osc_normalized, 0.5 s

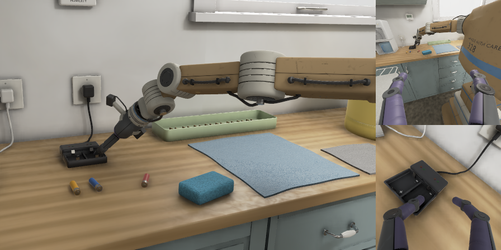R 448 -850 31, 34 -65 -68, -76 -62 22, 57, tips 0 -37 146, 0 37 147. L 313 101 218, -22 -95 -23, -97 23 -1, 126, tips 0 75 146, 0 -74 147. Camera 739 160 411, -44 -85 -29, -89 45 4

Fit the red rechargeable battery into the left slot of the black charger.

[-0.112, 0.012, 0.003, 0.000, 0.000, 0.000, 0.08, 0.000, 0.000, 0.000, 0.000, 0.000, 0.000, 0.000, 0.000, 0.000, 0.000, 0.000, 0.000, -1.00, 0.000, 0.000, 0.000, 0.000, 0.000, 0.000]
